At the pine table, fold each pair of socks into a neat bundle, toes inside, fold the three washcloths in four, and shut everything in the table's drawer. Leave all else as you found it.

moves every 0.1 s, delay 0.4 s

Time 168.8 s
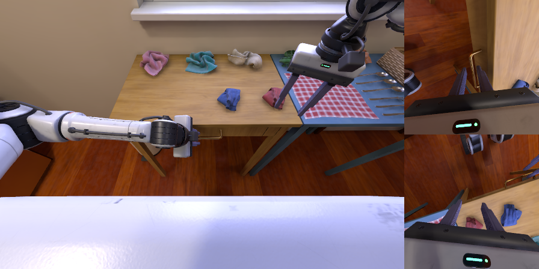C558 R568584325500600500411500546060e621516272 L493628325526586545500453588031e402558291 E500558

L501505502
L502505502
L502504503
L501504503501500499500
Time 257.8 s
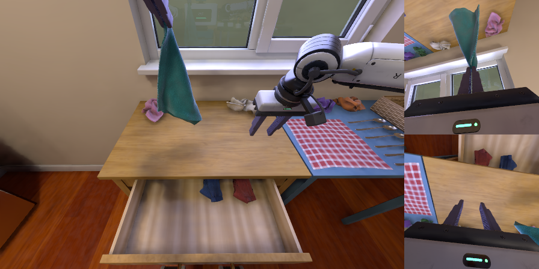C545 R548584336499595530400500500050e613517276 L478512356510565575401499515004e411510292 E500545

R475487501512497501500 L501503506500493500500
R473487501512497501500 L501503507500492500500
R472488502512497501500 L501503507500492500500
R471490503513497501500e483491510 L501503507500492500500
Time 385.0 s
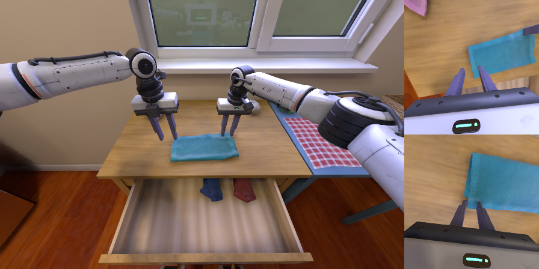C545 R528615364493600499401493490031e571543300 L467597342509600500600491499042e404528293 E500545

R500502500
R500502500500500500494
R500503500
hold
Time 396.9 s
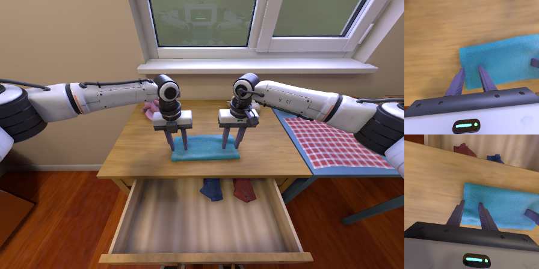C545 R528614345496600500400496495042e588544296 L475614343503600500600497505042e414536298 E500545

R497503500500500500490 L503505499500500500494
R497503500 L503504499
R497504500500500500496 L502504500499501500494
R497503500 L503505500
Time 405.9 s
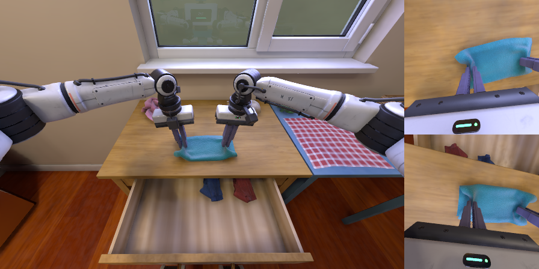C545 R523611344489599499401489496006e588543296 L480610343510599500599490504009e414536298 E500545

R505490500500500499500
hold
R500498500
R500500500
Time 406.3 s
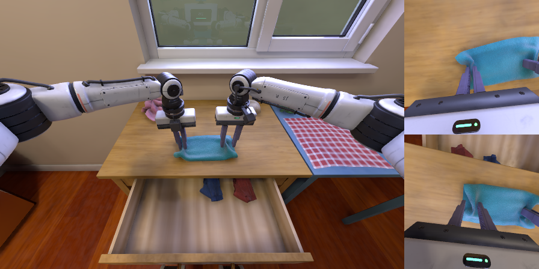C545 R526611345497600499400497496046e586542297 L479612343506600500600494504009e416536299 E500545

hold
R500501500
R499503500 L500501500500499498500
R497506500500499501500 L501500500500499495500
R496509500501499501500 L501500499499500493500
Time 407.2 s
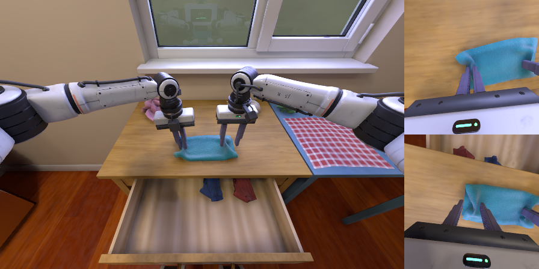C545 R526610345497600499400497495052e586541297 L479612343510599500599490505009e414536298 E500545

L500500500
hold
hold
hold
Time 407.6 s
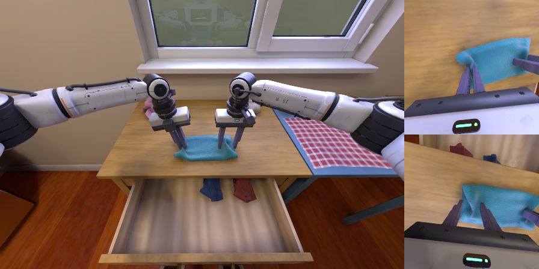C545 R525613344495600500400495495052e586543296 L479612343520598500598480505009e408538296 E500545

R500501500
R500503500
R500504500
R500504500
hold
R500503500500500500490
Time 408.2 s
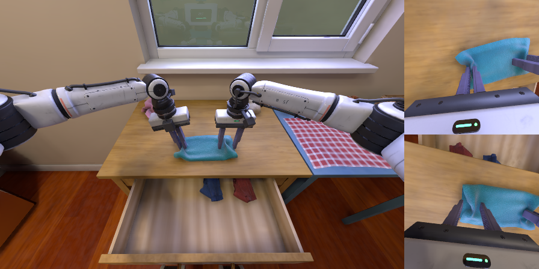C545 R525614344495600500400495495052e586544296 L479612343520598500598480505009e408538296 E500545

R499504500500500500490
R497504500500500499490
R495504500
R495504500500500500490
R496504500500500500490
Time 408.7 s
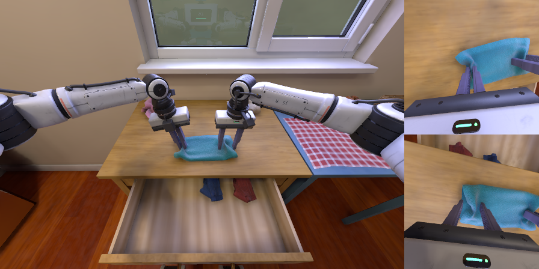C545 R525614345495600500400495495052e586544296 L479612343520598500598480505009e408538296 E500545

R496504500500500500490
R496504500500500500490
R496504500500500500490
R496504499500500499490
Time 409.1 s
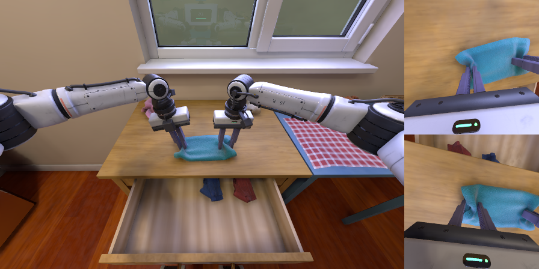C545 R523614345495600501400495495032e585544297 L479612343520598500598480505009e408539296 E500545

R496504499500500499491
R496504500499500500493
R496505500499500500494
R497505499500500500495
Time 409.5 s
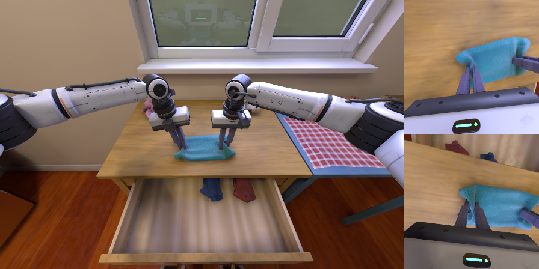C545 R521614345495600501400495495014e584544297 L479612343520598500598480505009e408539296 E500545

R498505499
hold
hold
hold
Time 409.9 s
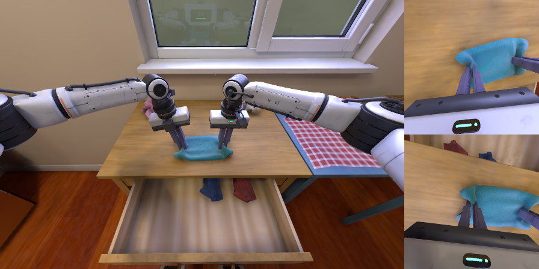C545 R520614345495600500400495495008e582544298 L479612343520598500598480505009e408539296 E500545

R499498499499500502500 L501495500500500499500
R498491499499500503500 L501489500500500498500
R498485498499500505500 L502485500500501498500
R498481498500500506500 L502484499500501498500
R499480498500501507500 L503483498500501497500
R498480497499501507500 L504483497500501497500
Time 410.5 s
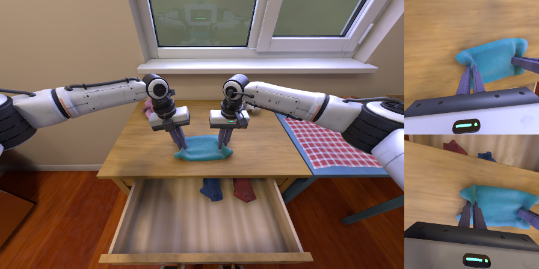C545 R520614345494600501400494495008e583544298 L479611343520598500598480505009e408538296 E500545

R498482496499500507500 L504485497500501498500e497491498
R499484495499501506500 L505487496500501498500
R502487492499501505500 L505488493
R504488490500501503500 L506490490500501499500
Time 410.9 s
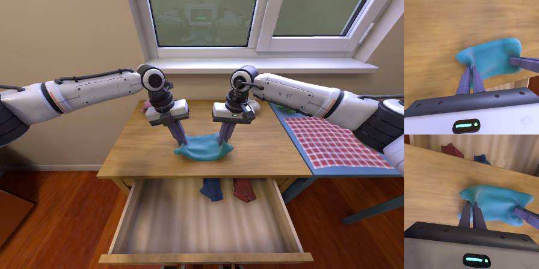C545 R519606344485599500401485496008e587542296 L480604343524597500597476504009e406536295 E500545

R506490486500501502500 L508490487
R508491483499501502500 L509490484500501500500
R510492481499501502500 L509492482
R511494479499501502500 L509494481500501500500
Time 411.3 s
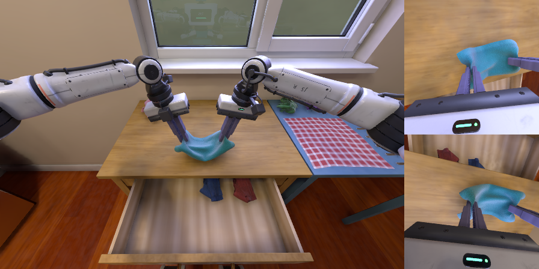C545 R519599341477597499403477497007e592541294 L482598340526597500596474503009e405533294 E500545

R510496479499501502500 L509495481
R510496480500500502500 L509497481500501499500
R509498482500500502500 L508498483
R507499485 L507499486499501500500e501495500
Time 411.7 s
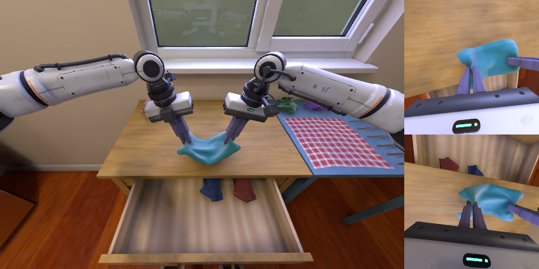C545 R523595334474597500403474499007e600540290 L486594334526596500596474501009e405531294 E500545

R504500491 L505499492
hold
hold
hold
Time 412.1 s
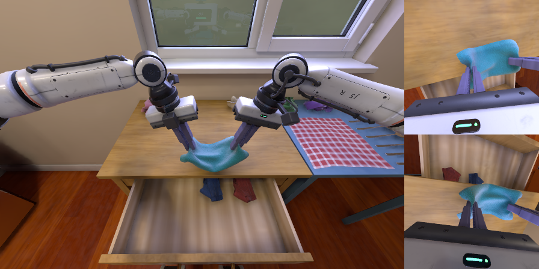C545 R527593325471596500404471499007e608541284 L490592326527596500596473500008e404531294 E500545

hold
hold
R504499495500501501500 L503500494
R508498489500501502500 L507501489501500500500
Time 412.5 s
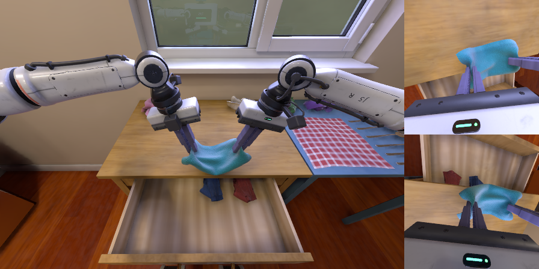C545 R528593323471596500404471499007e610541283 L491592323526596499596474500008e405529294 E500545

R510498485 L510500486
R510498485500500502500 L511500484500501501500
R511498484 L512501483
R512498482499500502500 L512501482500500501500
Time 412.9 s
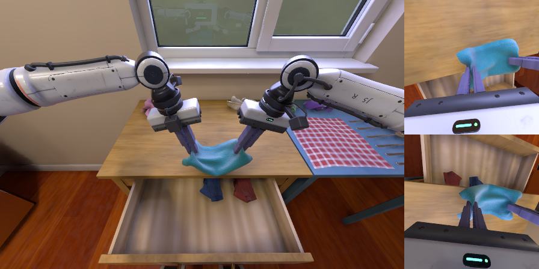C545 R529593321471596500404471500007e611541282 L492592322527596499596473500008e405529294 E500545

R512498481499500502500 L512501481
R513498481500500502500 L514501481
R513499481500500502500 L514501481500500501500
R513499481499500503500 L515502481
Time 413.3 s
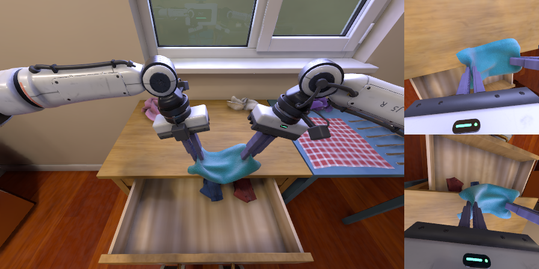C545 R534592314468595500405468500007e617541276 L497592315525597500597475499008e407528295 E500545

R513499481 L515503481500501501500e514493504
R513499481500500502500 L515503480e516493504
R512499481500500503500 L515503480500500501500e518498505
R512499481500500503500 L515503481500500501500e519500505
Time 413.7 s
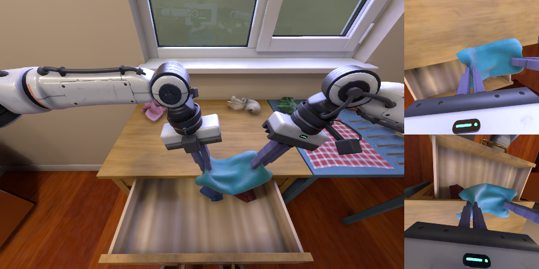C545 R539591306465594500406465500007e624541267 L503593306524597500597476500008e412527297 E500545

R512499482499500503500 L515504482500500501500e519498504
R511500483 L515505482500500501500
R511501483500500502500 L515505483500500501500
R510502484500500503500 L515507484500501502500
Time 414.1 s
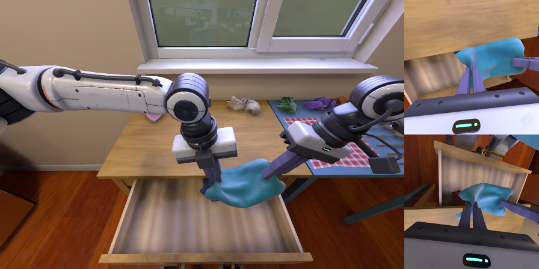C545 R545591298462592500408462501007e630540255 L510594298522597500597478499008e419526299 E500545

R510505484 L516511484500501502500
R510510483499500502500 L516516484500500502500
R510513484500500502500 L516520484500500502500
R509515485500500502500 L515522485500500502500
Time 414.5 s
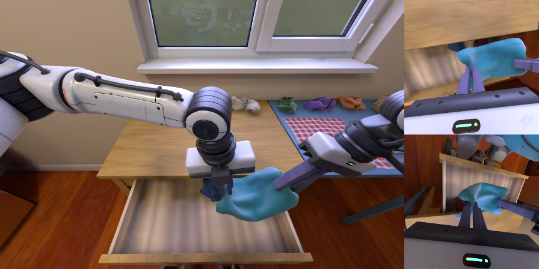C545 R550591290459591500409459501007e634539243 L516596290520598500598480500008e427525300 E500545

R508517487500500502500 L513524487500500503500
R507517490500500502500 L512525490500500503500
R505516493500500502500 L511525493500500502500
R504516495500500502500 L509523495500500502500
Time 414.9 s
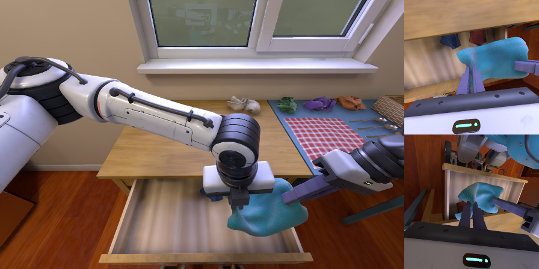C545 R554596283456590500410456501007e636537230 L524604283517599500599483499008e439527301 E500545

R503515498 L506522498500500503500e515506498
R503514499 L504522500500500503500e515507498
R502513500 L504521500501500504500
R502513500 L503521500501501504500
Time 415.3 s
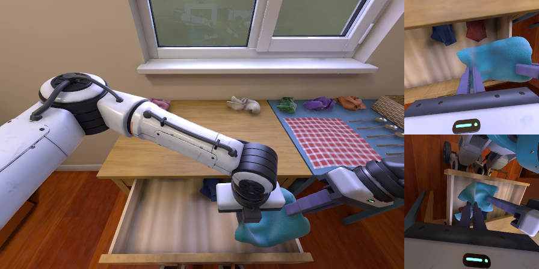C545 R557603278454589500411454501007e637534222 L529615279513599500599487499008e449533301 E500545

R501513500 L502521500500501503500
R501512501 L502519500500500503500
R501511500 L502518500500500503500
R501510500 L501517501500500503500
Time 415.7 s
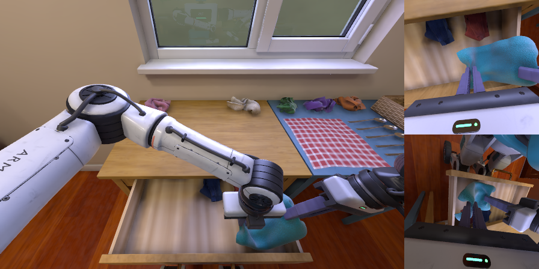C545 R558610278453588500412453501007e637534221 L531625278507600501600493499008e456537300 E500545

R500509500 L500516500500500502500
R500508500 L500514500500500502500
R500505500 L500508500
L500502500
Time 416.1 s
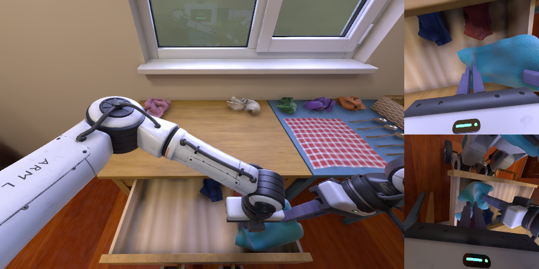C545 R559615278453588500412453501007e637535223 L532634278503600500600497499008e461542298 E500545

hold
R500500500500500501500
hold
hold
